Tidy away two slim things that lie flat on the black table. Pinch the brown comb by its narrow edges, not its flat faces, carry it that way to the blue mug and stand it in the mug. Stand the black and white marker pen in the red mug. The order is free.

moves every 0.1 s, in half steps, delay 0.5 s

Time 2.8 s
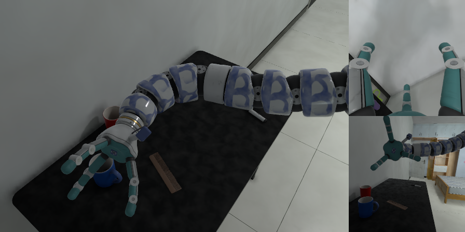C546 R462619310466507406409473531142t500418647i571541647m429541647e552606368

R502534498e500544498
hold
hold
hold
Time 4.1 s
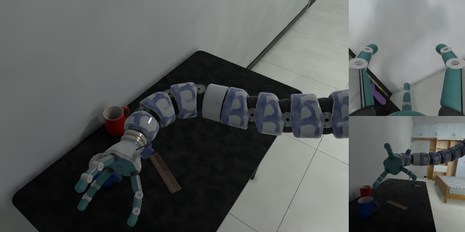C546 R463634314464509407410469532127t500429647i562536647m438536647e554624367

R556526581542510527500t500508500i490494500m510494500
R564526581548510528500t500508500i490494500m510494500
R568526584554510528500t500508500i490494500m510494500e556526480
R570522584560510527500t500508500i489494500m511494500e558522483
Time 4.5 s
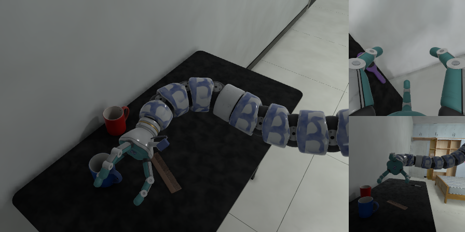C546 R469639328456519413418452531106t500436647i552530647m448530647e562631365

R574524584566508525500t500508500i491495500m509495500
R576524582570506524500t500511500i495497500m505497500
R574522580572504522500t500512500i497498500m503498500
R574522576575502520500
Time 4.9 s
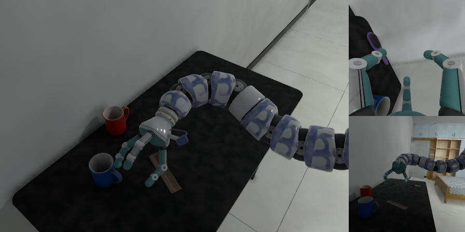C546 R479645344445534424430432521078t500447647i538522647m462522647e571636363

R574520574577500516500t500507498i488493496m512493496
R573518572577498512500t500502499i498499499m502499499
R573518570578496506500t500502500i501501500m499501500
R573518568578492502500t500501501
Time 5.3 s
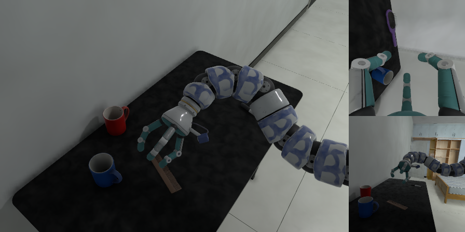C546 R489649357437549440439420499059t500457647i530518647m470518647e582640361

R571518566578490500500i503502501m497502501
R571518566579488496500
R573522566577486492500
R575522566577486488500
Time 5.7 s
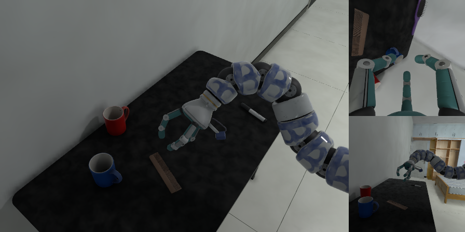C546 R502653370431563464446423466045t500465646i525514645m475514645e595643361

R577524566573482486500
R579524568572480482500
R579522570570478479500
R583528571568476475500
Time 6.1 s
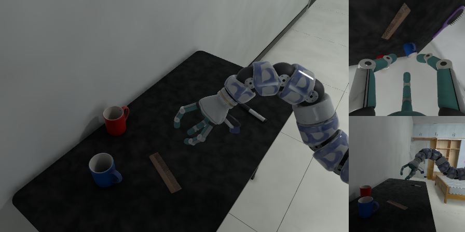C546 R514656383433573491449445434050t500466647i528516646m472516646e610644365

R585530571564474473500
R586530573561472471500
R590530575559470469500
R592532576555468466500e595458520
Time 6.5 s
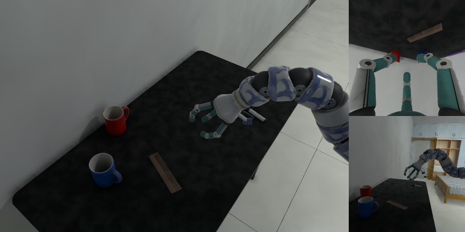C546 R526660395438577517454482413050t500466647i529517646m471517646e626641370

R596536576551466466500e588480503
R598538576547464466500e581504486
R602542576545464465500e584512481
R604544577543464465500e582518474
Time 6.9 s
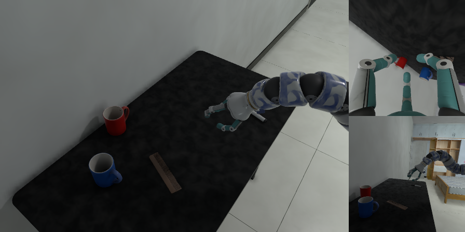C546 R541665408446576536467520408050t500466647i529517646m471517646e642635376

R608548577539464467500e580524472
R609554573535462469500e577534466
R611566567531464468500e575534466
R606572559528464472500e573532468
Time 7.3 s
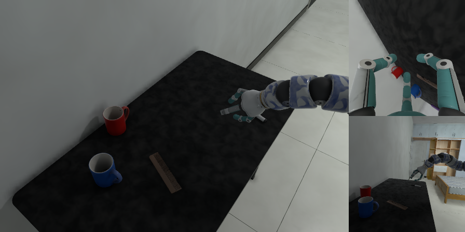C546 R559672422452573548495553415050t500466647i529517646m471517646e656633375

R599580544524470476500e566524473
R580578528520474481500e558518477
R557570509515480485500e540520475
R539560495509486489500e526520478
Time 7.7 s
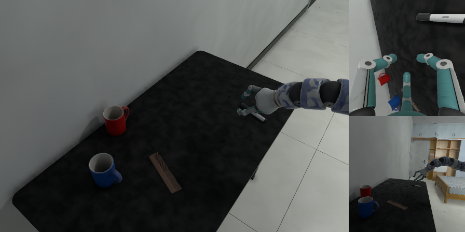C546 R574679434455572553520566428050t500466647i529517646m471517646e669637371

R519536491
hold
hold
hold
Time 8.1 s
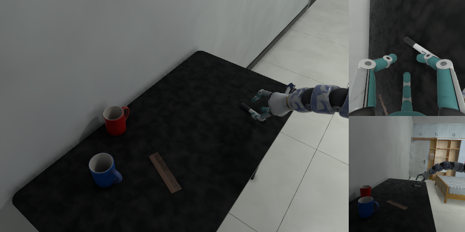C546 R590692441455571554540571441050t500466647i529517646m471517646e679641367

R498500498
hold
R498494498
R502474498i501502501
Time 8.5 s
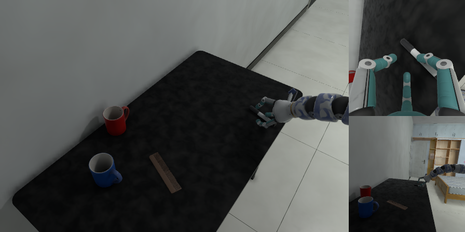C546 R593698440455571554545571446050t500466647i529516646m471517646e680642365

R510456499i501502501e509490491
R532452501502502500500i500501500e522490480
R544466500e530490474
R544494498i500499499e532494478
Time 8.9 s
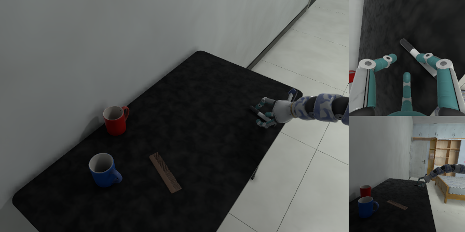C546 R593698440455571554545571446050t500466647i529515646m471517646e680642365

R534514499e523500484
R518518497
hold
hold
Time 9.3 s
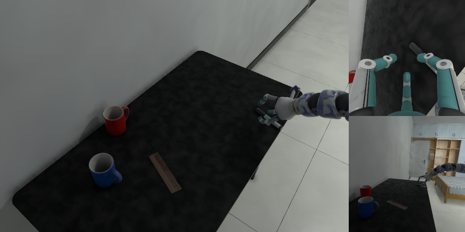C546 R597692440455571555545571446051t500466647i529517647m471517646e683640363

R498500500
hold
R498498500
R505486492500502500500
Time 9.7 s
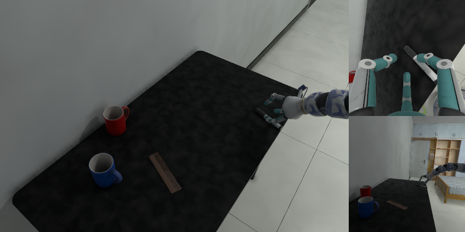C546 R602694440455570555545571446051t500466647i529516646m471517646e686640361

R513470483e512494479
R531472466500504500500e521496458
R546490453500506500500e531498438
R544512451500506500500e529504436
R535528461500506500500
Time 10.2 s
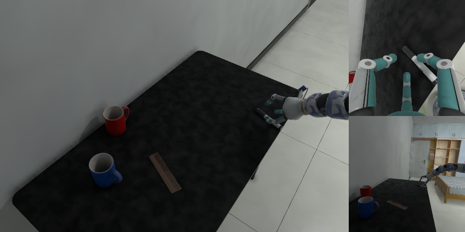C546 R602693440455570555544571445051t500466647i529516646m471517646e686640361

R522530476
R511520487498502500500
hold
hold
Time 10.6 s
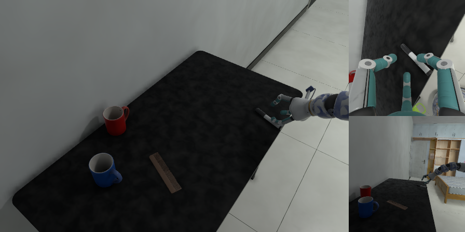C546 R608691434457570556543571444051t500466647i529516646m471517646e690640352

hold
hold
hold
R496498498
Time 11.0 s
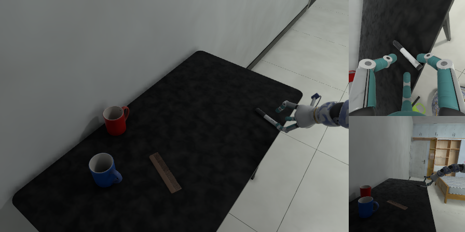C546 R611695431458571557542571443051t500466647i529516646m471517646e691641348

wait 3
R498512500t500502500i499500500m502499500
R496526502t500509500i493496500m507496500
R494534502t500506498i493496498m507496498
R494532502t500504500i497499500m503498500
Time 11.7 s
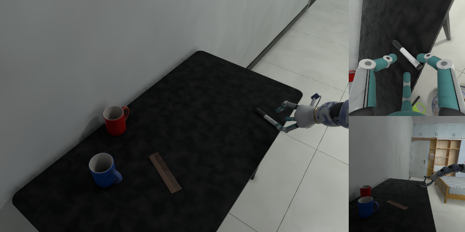C546 R610695431458571557542571443051t500466647i529516646m471517646e691641348

R494526500502498500500t500504501i497499501m504498501
R496520500t500502501m502499501
R500514500t500504500i497498500m503498500
Rt500504498i496498498m505497498
R500502498t500511496i487493494m513492494
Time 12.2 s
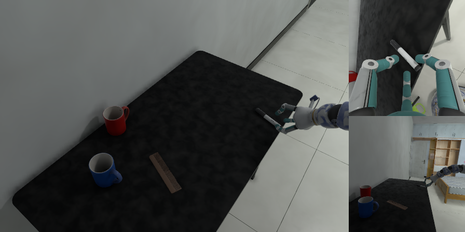C546 R610699432458571556542570443038t500473646i523513645m477513646e690644349

Rt500502499i497498499m503498499
Rt500506498i492495497m508496497
Rt500495502i505503503m493504503
Rt500495502m494504503
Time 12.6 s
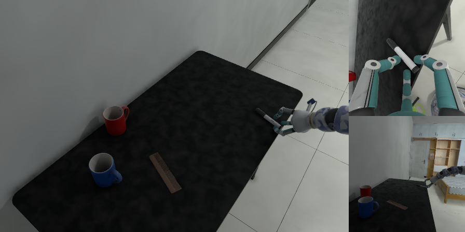C546 R610702432457570557542571444032t500476647i521513646m480512647e690645349

Ri506503503m493504503
Rt500498501m497502501
hold
Ri500500501
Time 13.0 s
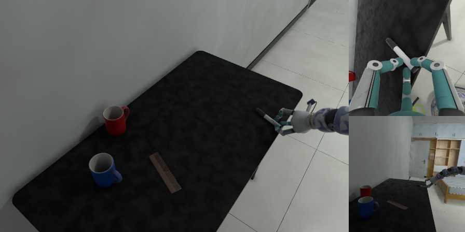C546 R610702432457570557542571444016t500483644i514508644m487507644e690645349

Ri499500500
hold
hold
Rt500507500i494497501m506497501
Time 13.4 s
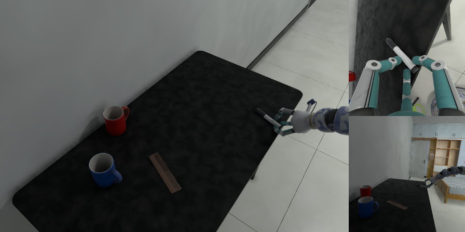C546 R610702432457570557542571444029t500478646i520511646m480511647e690645349

Ri488493494m512493494
Ri488493494m512493494
Ri488493493m512493493
Ri487495493m513495493
Ri487497493m513497493
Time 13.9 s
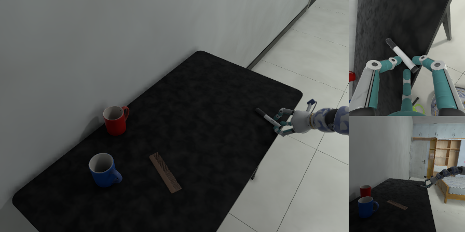C546 R610702432457570557542571444027t500479647i518511647m481511647e690645349

hold
Ri487499494m512499494
hold
hold
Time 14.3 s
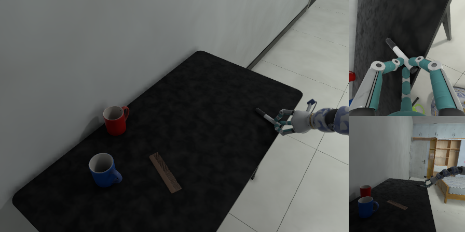C546 R610702432457570557542571444013t500485646i513504644m487505644e690645349

R496482506e498496504
R491464511e495488514
R480440519e490478525
R468424524e481476537
R448406524496504504500e464478545
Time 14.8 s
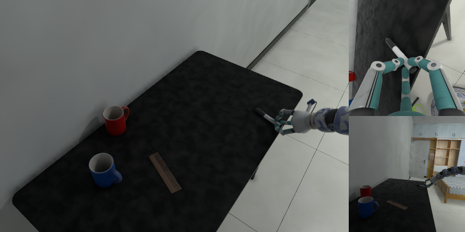C546 R610702432457570557543571444012t500485646i512504644m487504643e690645349

R428398522491506507500e457470563
R408394521487512515500e446466578
R394400518480518521500e437460591
R383412509474524526500e417480582
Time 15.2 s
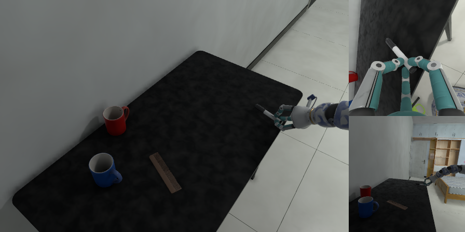C546 R607693435457571557542571444012t500485646i512504644m487504643e688642352

R375418504470526530500
R372430498465530533500
R370436496463532533500
R370444494461534533500
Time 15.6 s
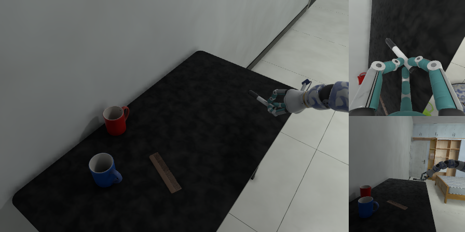C546 R595679438456572554534569437012t500485646i512504644m487504643e680638363

R370450492459534533500
R370454490457536533500e354514520
R371458488455536533500e352510514
R371464486453536532500e355504507
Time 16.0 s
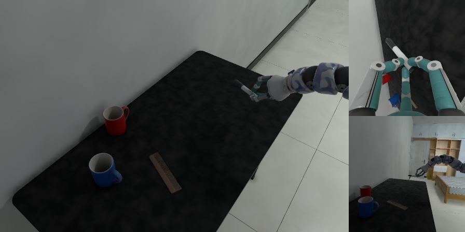C546 R571665439451573548508558419012t500485646i512504644m487504643e662639374

R373466486453536532500
R373472484451538530500
R373474482450538528500
R371472484450538526500
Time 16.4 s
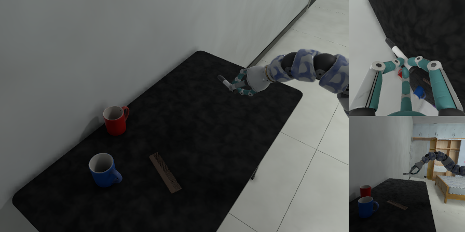C546 R550658437446574540481536409012t500485646i512504644m487504643e639641379

R371478482448538526500
R371482482448538524500
R371480482448538522500
R369484480448536520500
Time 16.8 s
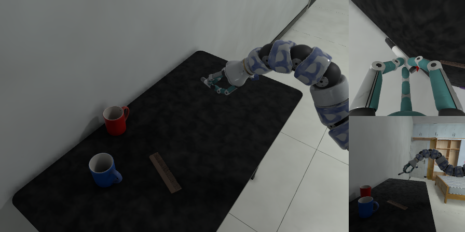C546 R532654436441574533460509409012t500485646i512504644m487504643e616640379

R369486482448536520500
R367486481450536518500
R365490481451536516500
R361490481453534514500
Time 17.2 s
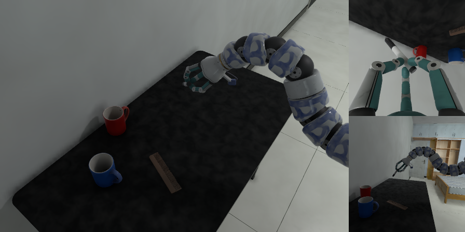C546 R511651433437574523443476421012t500485646i512504644m487504643e596636379

R359492481453532512500
R359498481455530510500
R361496483459528509500
R369500482467522507500
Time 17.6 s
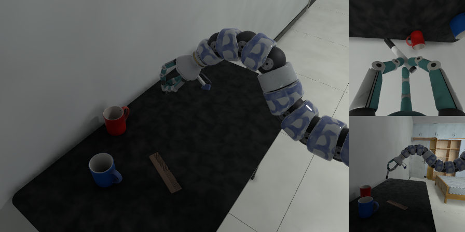C546 R486649430433573514432447448012t500485646i512504644m487504643e578629379

R383500489475518506500
R400502490484512505500
R424504494490508503500
R452502498
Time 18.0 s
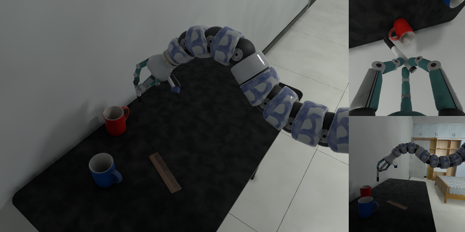C546 R463649426431572506429434475012t500485646i512504644m487504643e562619381

hold
hold
hold
hold
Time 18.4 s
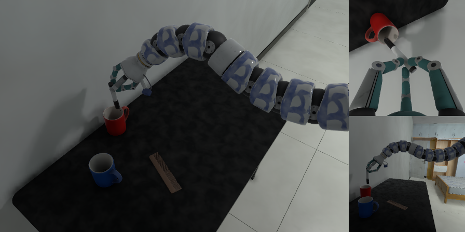C546 R447650424430571504429431486012t500485646i512504644m487504643e552610386

hold
hold
hold
R502498498
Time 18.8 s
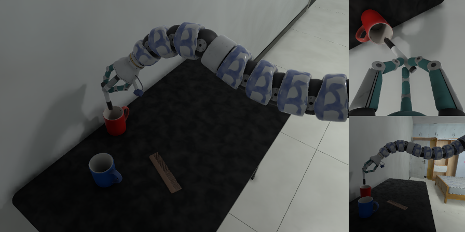C546 R445650424430571504429431487012t500485646i512504644m487504643e551608387

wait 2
R506514496
R510532495
R510554495502500500500
R508572499
R504584500
R504588502
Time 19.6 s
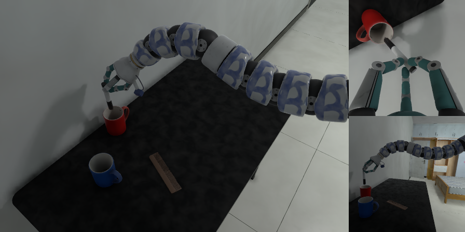C546 R445651424430571504429431487012t500485646i512504644m487504643e551608387

R502582502
R502572502
R502558500
R502542502
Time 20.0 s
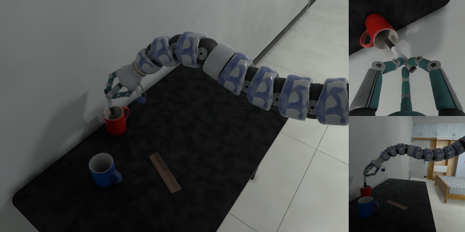C546 R446661424430571504429431486012t500485646i512504644m487504643e553614386

R502524500
hold
R500500500
hold
